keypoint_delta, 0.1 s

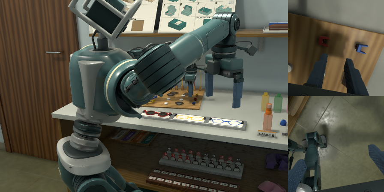R 214 278 802, 0 100 0, 42 0 -91, 110. L 239 506 1554, 0 100 -2, -29 -2 -96, 31. Base. Camera 1365, -1 31 95, 100 5 0

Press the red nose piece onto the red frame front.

R500500500 L523506515502501503501500503 B500500500
